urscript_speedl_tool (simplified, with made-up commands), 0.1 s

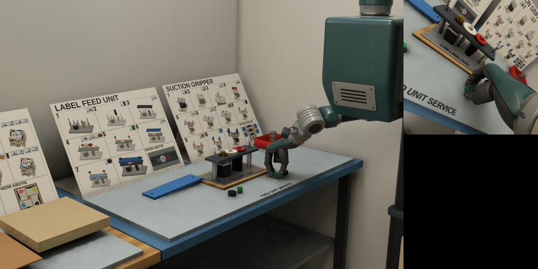R 239 568 1634, -1 100 1, -72 -1 70, 11, tips 15 33 125, 24 60 125, 7 59 126, -10 40 66, -21 39 60. Base. Camera 597, 0 26 97, 100 0 0

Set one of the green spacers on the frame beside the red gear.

speedl(in_tool([0.000, 0.000, 0.000, 0.00, 0.00, 0.00]), a=5)
rq_move(255)
set_thumb([0.001, -0.015, -0.003])
set_index([0.000, -0.017, 0.000])
set_middle([0.000, 0.010, -0.003])
set_ring([0.000, 0.000, 0.000])
set_little([0.000, 0.000, 0.000])
set_base([0.000, 0.000, 0.00])
